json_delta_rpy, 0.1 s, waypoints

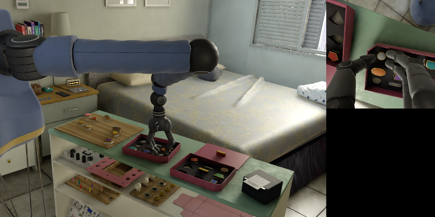R 616 -434 55, 2 -10 -100, -24 97 -10, 27, tips 0 -26 177, 15 24 178, -15 24 178. Base. Camera -597 -1172 798, 80 49 -35, 53 -84 5

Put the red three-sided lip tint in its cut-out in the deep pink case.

{"arm": {"position": {"x": -0.4, "y": -0.1, "z": 14.5}, "rotation": {"roll": -0.1, "pitch": 0.1, "yaw": 0.0}, "thumb": {"thumb_x": 0.0, "thumb_y": 0.3, "thumb_z": -0.1}, "index": {"index_x": 0.0, "index_y": 0.8, "index_z": 0.0}, "middle": {"middle_x": 0.0, "middle_y": -0.1, "middle_z": 0.0}}, "base": {"forward": 0.0, "left": 0.2, "turn_left": 0.0}}
